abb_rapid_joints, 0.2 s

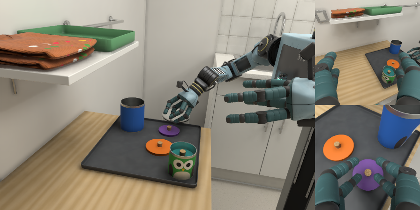R joints 19 55 -40 132 -153 63 -51, 477 -151 76, 66 27 -71, 37 -93 0, 30, tips 19 -23 131, 19 23 131, -19 20 131, -19 -19 131. L joints -15 42 54 138 97 -70 70, 413 314 336, 79 -55 -27, -58 -81 -5, 112, tips 19 66 131, 19 -66 131, -19 -66 131, -19 66 131. Torso joints 644. Base. Camera 612 739 499, -8 -92 -39, -100 6 6
T_ROB_R: MoveAbsJ [18.7,54.9,-40.4,131.9,-152.8,63.0,-50.8], vmax, fine, tool0;
T_ROB_R: g_MoveTo 30.0;
T_ROB_R: Set_thumb [18.6,-23.1,131.0];
T_ROB_R: Set_index [18.6,23.1,131.3];
T_ROB_R: Set_middle [-18.6,20.1,131.0];
T_ROB_R: Set_ring [-18.6,-19.4,130.9];
T_ROB_L: MoveAbsJ [-15.5,41.9,54.0,137.9,97.4,-70.5,69.6], vmax, fine, tool0;
T_ROB_L: g_MoveTo 111.7;
T_ROB_L: Set_thumb [18.6,66.1,131.0];
T_ROB_L: Set_index [18.6,-66.1,131.0];
T_ROB_L: Set_middle [-18.6,-66.1,131.0];
T_ROB_L: Set_ring [-18.6,66.1,131.0];
Set_torso [644.3];
Set_base [0.0,0.0,0.0];

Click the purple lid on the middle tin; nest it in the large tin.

T_ROB_R: MoveAbsJ [18.9,54.5,-40.7,131.2,-153.2,63.0,-51.0], vmax, fine, tool0;
T_ROB_R: g_MoveTo 29.5;
T_ROB_R: Set_thumb [18.6,-22.7,131.3];
T_ROB_R: Set_index [18.6,23.2,131.6];
T_ROB_R: Set_middle [-18.6,21.6,130.9];
T_ROB_R: Set_ring [-18.6,-21.4,131.0];
Set_base [0.0,-0.1,0.0];
